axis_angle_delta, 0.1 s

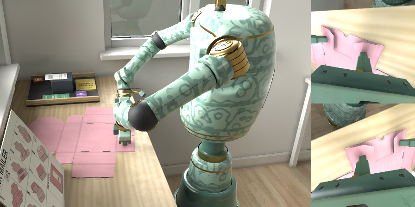R 383 -142 21, -3 40 -91, -5 91 40, 0. L 374 19 21, 2 -40 -92, -5 91 -40, 0. Base. Camera 298 1285 839, -3 -89 -45, -100 2 4

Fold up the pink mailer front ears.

right position: -1.5 -0.8 -0.3; rotation: 0.18 0.17 0.97 2.1; gripper: 0.0
left position: -2.1 -1.1 -0.4; rotation: -0.16 0.19 0.97 2.1
base: 0.0 0.0 0.0
